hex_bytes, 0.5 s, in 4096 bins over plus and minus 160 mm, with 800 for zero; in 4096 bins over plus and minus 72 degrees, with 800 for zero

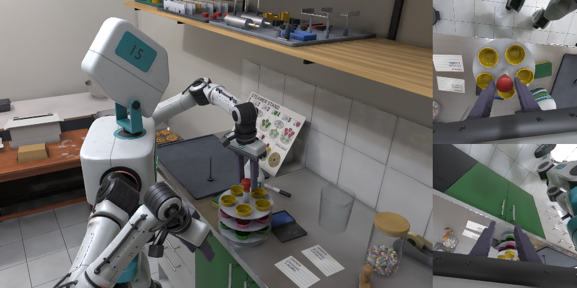R -26 666 751, 29 86 41, -81 0 59, 44. L 117 667 1094, 9 99 9, -70 0 71, 46. Base. Camera 878, 1 43 90, 100 -2 0

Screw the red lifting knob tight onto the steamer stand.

800800800800800800A888118017FA7FC8BE802A48800800800
